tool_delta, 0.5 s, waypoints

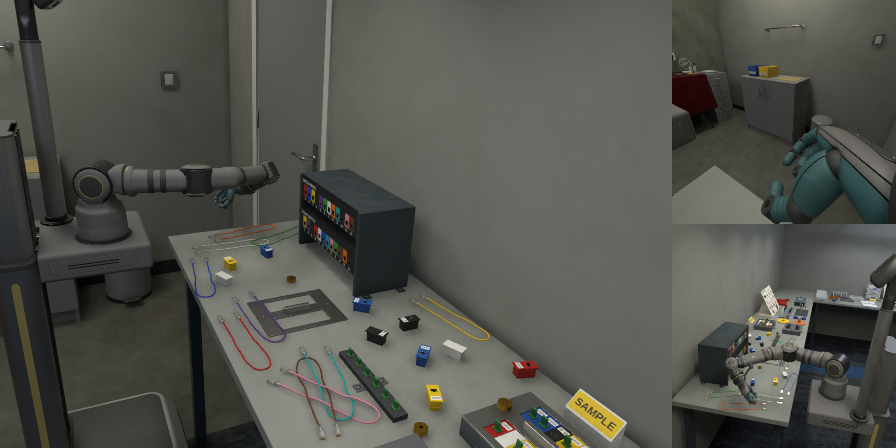R -375 616 1704, -55 73 -42, -61 0 79, 12, tips 14 22 91, 14 57 91, 6 36 62. Base. Camera 706, 2 36 93, 100 -5 0

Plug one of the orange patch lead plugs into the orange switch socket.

R479476541501499500499t500500500i500500500m500500500 B500500500
